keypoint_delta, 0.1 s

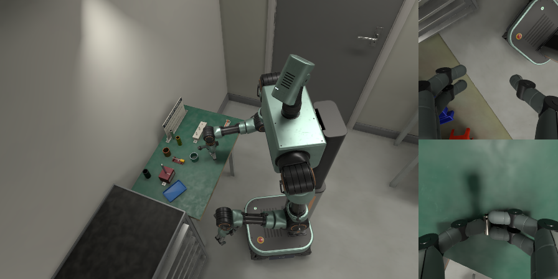R -156 1532 956, 0 100 0, -27 0 96, 3, tips 0 -12 129, 12 8 130, -12 8 130. L -70 1404 409, 2 100 -3, 80 0 61, 59, tips 0 39 146, 12 -37 146, -12 -38 147. Base. Camera 1533, -10 81 57, 99 12 0

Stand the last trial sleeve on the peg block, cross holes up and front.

R501499500498500505500500496t500503497i500498499m500497499 L500500500504500502497500497t500500500i500500500m500500500 B500500500
